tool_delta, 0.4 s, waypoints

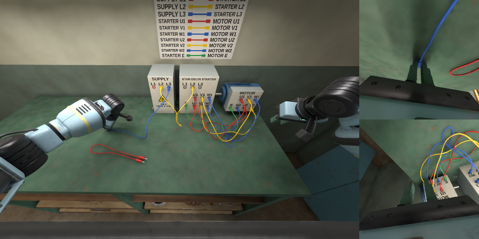R 389 341 324, 11 87 48, -97 0 22, 26. L -394 513 426, -49 87 5, -9 0 -100, 10. Base. Head 0 46. Camera 1348, 0 72 70, 100 0 0

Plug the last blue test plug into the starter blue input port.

R500500500 L473499453500500499490 B500500500
